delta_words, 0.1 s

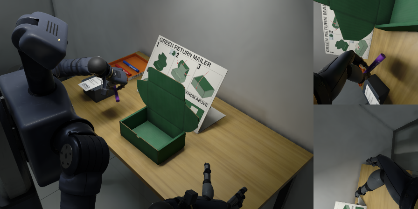R 189 705 576, 43 -3 90, 83 42 -38, 96, tips 15 -12 123, 21 106 124, 4 106 125, -13 107 122, -28 104 102. L -179 838 1197, -27 83 48, -94 -13 -32, 4, tips 14 -32 124, 18 -56 126, 6 -45 63, -10 -43 56, -22 -41 51. Base. Camera 963, 0 61 79, 100 -1 0

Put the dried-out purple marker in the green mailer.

R right 0 tipaway 0 L right 16 near 33 tipnear 1 cw 1 tipleft 1 close 4t503485495i501515494m500500500r500500500l500500500 B500500500
